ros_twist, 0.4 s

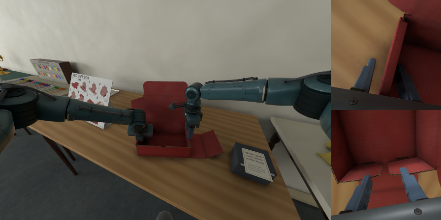R 518 -115 868, 1 0 -100, 100 3 1, 50. L 550 121 803, 44 9 -89, 1 -100 -10, 36. Base. Camera 117 -1 1243, 85 0 -53, -1 -100 0

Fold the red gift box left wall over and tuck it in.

right_twist: {linear: {x: 0.000, y: 0.000, z: 0.000}, angular: {x: 0.00, y: 0.00, z: 0.00}}
right_gripper: {position: 0.050}
left_twist: {linear: {x: -0.001, y: 0.001, z: 0.030}, angular: {x: 0.01, y: 0.00, z: 0.00}}
left_gripper: {position: 0.036}
cmd_vel: {linear: {x: 0.000, y: 0.000}, angular: {z: 0.000}}
